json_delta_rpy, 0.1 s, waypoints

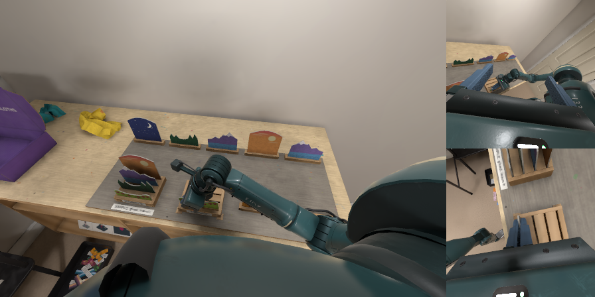R 402 -12 72, 25 44 -86, 87 -49 0, 2. L 398 178 524, 11 -94 -32, -88 -24 40, 110. Base. Head -21 47. Camera 104 -28 604, 64 -24 -73, -35 -94 0

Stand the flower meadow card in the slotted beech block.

{"right": {"position": {"x": 0.9, "y": 1.5, "z": -6.3}, "grip": 0.00}, "left": {"position": {"x": -0.5, "y": -0.2, "z": 0.2}}, "base": {"forward": 0.0, "left": 0.1, "turn_left": 0.0}, "head": {"pan": 0.1, "tilt": -0.2}}
